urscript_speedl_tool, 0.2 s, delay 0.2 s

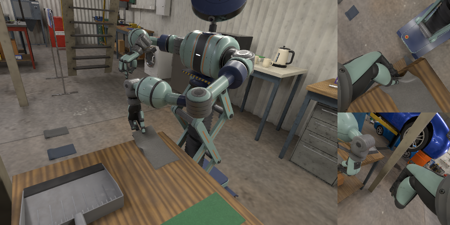R -196 322 992, -12 98 -13, -64 -18 -75, 0, tips 21 44 80, 18 48 125, 6 44 74, -10 40 66. L -78 505 752, 42 67 -62, 38 -75 -55, 0, tips 14 -38 126, 24 -50 126, 7 -51 127, -10 -41 65. Camera 1379, 4 46 89, 100 -9 0

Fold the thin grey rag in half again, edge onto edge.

speedl(in_tool([0.000, 0.000, 0.000, 0.00, 0.00, 0.00]), a=5) # right
rq_move(255) # right
set_thumb([0.000, 0.000, 0.000]) # right
set_index([0.000, 0.000, 0.000]) # right
set_middle([0.000, 0.000, 0.000]) # right
set_ring([0.000, 0.000, 0.000]) # right
speedl(in_tool([-0.001, 0.082, -0.028, 0.44, 0.02, -0.04]), a=5) # left
rq_move(255) # left
set_thumb([0.000, 0.000, 0.000]) # left
set_index([0.000, 0.000, 0.000]) # left
set_middle([0.000, 0.000, 0.000]) # left
set_ring([0.000, 0.000, -0.005]) # left
